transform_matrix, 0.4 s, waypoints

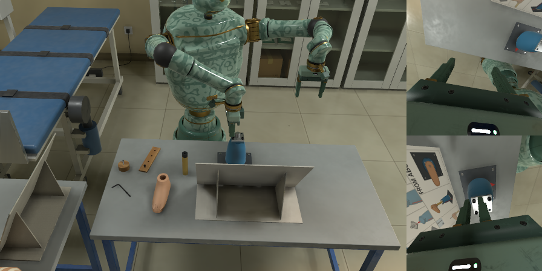R 493 -66 926, 1 1 -100, -94 35 -1, 18. L 541 261 1063, 1 0 -100, -43 -90 0, 85. Base. Camera 1544 -666 1868, -71 32 -62, 40 92 1
right matrix: -0.352 -0.936 0.013 0.493 -0.936 0.352 0.012 -0.066 -0.016 -0.008 -1.000 0.926; gripper: 0.018
left matrix: 0.904 -0.427 0.007 0.541 -0.427 -0.904 0.000 0.261 0.007 -0.004 -1.000 1.063; gripper: 0.085
base: 0.000 0.000 0.000

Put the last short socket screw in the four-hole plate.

right matrix: 0.065 -0.998 0.012 0.440 -0.998 -0.064 0.015 -0.144 -0.014 -0.013 -1.000 0.907; gripper: 0.024
left matrix: 0.908 -0.419 0.006 0.541 -0.419 -0.908 0.004 0.261 0.004 -0.006 -1.000 1.063
base: 0.000 -0.001 0.000
